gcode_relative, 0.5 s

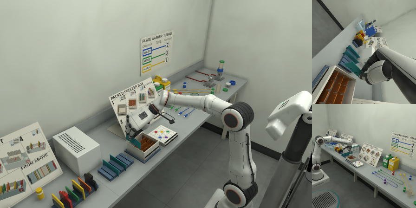R 666 64 136, 43 5 -90, 14 98 12, 0, tips 22 57 177, 24 76 179, 9 63 91, -14 59 81, -31 59 73. Base. Camera -37 800 945, 51 -69 -50, -79 -62 4

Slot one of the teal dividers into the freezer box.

G91 G1 X-11.9 Y-88.1 Z-1.7 A0.1 B-0.1 C-7.1 S0.0
M100 (middle) 0.0 0.9 -1.3
M100 (ring) 0.4 1.7 -0.2
M100 (little) -0.5 0.9 -0.5
